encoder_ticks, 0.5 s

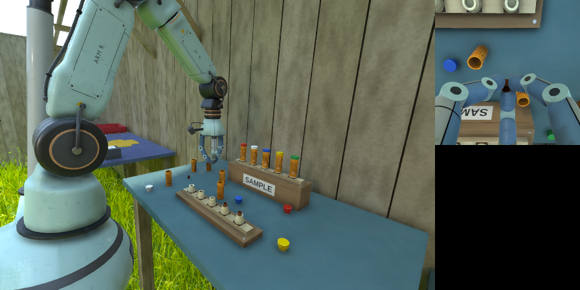R joints -3 8 119 -1 46 -56, 384 22 133, 0 0 -100, 50 87 0, 6, tips 0 -12 147, 9 5 147, -10 6 147. Torso joints 280. Base. Camera -57 -517 346, 64 74 -22, 76 -65 2
2011,2133,3402,2039,2569,1407,6,0,-12,147,9,5,147,-10,6,147,280,0,0,2048

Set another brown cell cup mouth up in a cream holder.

2173,2102,3561,2073,2449,1214,0,0,-7,145,3,1,144,-4,2,144,280,0,0,2048
